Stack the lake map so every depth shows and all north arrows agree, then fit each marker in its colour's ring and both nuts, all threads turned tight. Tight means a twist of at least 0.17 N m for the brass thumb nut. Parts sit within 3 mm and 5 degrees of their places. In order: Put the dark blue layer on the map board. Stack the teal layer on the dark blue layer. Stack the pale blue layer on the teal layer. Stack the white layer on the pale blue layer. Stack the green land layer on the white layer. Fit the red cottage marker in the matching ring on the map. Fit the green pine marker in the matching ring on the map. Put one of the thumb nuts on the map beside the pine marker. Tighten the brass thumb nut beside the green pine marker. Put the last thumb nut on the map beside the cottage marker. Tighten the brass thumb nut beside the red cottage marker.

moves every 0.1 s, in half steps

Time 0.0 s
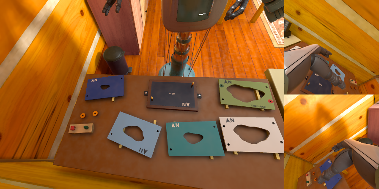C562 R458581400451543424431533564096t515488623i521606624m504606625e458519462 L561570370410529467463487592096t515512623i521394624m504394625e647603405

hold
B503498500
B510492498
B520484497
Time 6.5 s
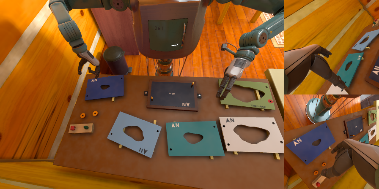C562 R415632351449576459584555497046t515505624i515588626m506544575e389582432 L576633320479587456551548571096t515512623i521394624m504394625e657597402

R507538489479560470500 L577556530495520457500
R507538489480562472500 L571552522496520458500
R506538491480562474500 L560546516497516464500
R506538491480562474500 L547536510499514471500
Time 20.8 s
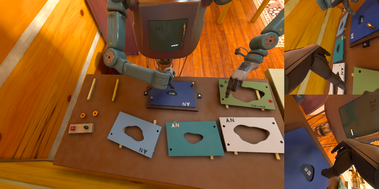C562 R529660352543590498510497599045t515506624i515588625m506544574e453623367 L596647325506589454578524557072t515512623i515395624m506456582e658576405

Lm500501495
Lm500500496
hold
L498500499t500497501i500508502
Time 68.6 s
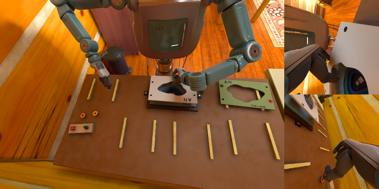C562 R434648342485588456565475428033t516514609i516580609m506544574e389581435 L528664356444582511486503401018t517476606i517431608m506455563e609626361

L500508500502498499500
L502508501
L502508501502498499500
hold
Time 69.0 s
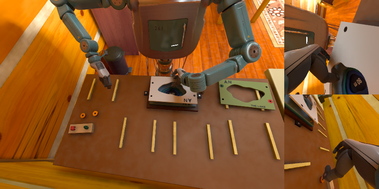C562 R434648342485588456565475428033t516514609i516580609m506544574e389581435 L528666357445583511487505401018t517476606i517431608m506455563e608627361

L501504498
L501504498t500490497
L502504501
L499504502
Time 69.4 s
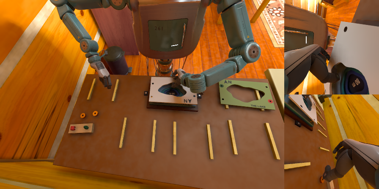C562 R434648342485588456565475428033t516514609i516580609m506544574e389581435 L528667356445583512487505401018t517477607i517431608m506455563e608627362

hold
L498502501
L498504499
hold
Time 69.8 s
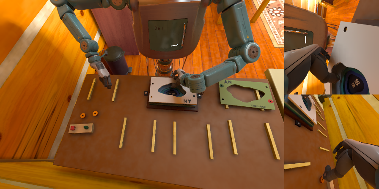C562 R434648342485588456565475428033t516514609i516580609m506544574e389581435 L528668357445583512487505401019t517477607i517431608m506455563e608627362

hold
hold
L500500500498500501500
L500502500495502505500
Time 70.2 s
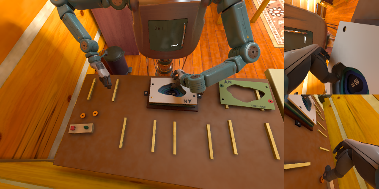C562 R434648342485588456565475428033t516514609i516580609m506544574e389581435 L528668356444582511487504401019t517477607i517431608m506455563e608627362

L502506501
L502506501
L500506500
L499506502
